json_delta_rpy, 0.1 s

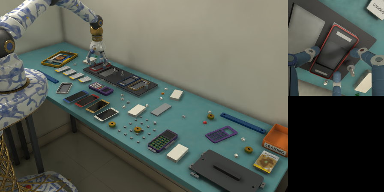R 634 103 838, 0 0 -100, 3 100 0, 67, tips 0 -46 147, 33 22 147, -33 22 146. Base. Camera -365 -1036 1516, 67 53 -51, 63 -77 2

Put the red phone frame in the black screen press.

{"arm": {"position": {"x": -0.3, "y": 0.0, "z": -1.9}, "grip": 0.37}}
